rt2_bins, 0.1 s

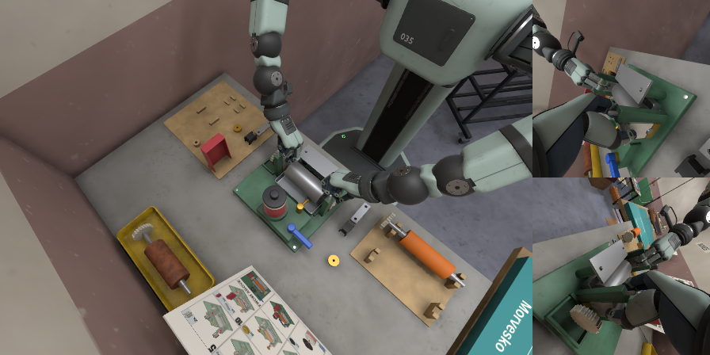R 514 -78 96, 28 0 -96, 0 100 0, 18, tips 13 23 104, 20 53 105, 5 54 105, -9 36 47. L 514 91 98, 29 -2 -96, 2 100 -1, 18, tips 13 -25 105, 20 -56 105, 5 -55 105, -8 -36 47. Base. Camera 779 166 715, -26 -34 -90, -72 69 -5

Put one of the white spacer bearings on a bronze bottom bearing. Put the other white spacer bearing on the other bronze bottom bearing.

0 128 128 128 128 128 128 245 128 128 128 128 128 128 128 128 128 128 128 128 128 128 127 128 128 128 246 128 128 128 128 128 128 128 128 128 128 128 128 128 128 128
